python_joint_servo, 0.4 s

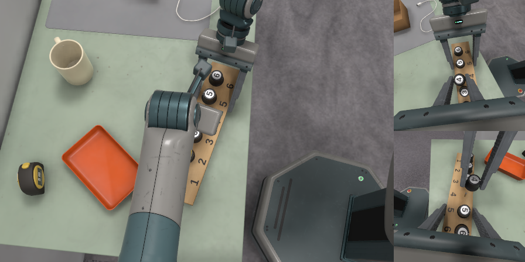R joints 94 51 -104 120 -81 49 -22, 529 -117 20, 4 54 -84, 100 -7 0, 80. L joints 96 23 -92 105 -80 65 -14, 554 -56 83, -3 -40 -91, -100 8 0, 37. Torso joints 621. Camera 469 218 830, 9 -29 -95, -96 -28 -1
right.servo_j([1.645, 0.887, -1.807, 2.090, -1.413, 0.852, -0.389])
right.gripper.move(0.080)
left.servo_j([1.673, 0.403, -1.610, 1.829, -1.389, 1.139, -0.247])
left.gripper.move(0.037)
torso.move(0.621)

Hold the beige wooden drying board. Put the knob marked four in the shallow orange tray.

right.servo_j([1.647, 0.882, -1.811, 2.090, -1.422, 0.855, -0.377])
right.gripper.move(0.069)
left.servo_j([1.638, 0.494, -1.579, 1.635, -1.306, 1.223, -0.541])
left.gripper.move(0.027)
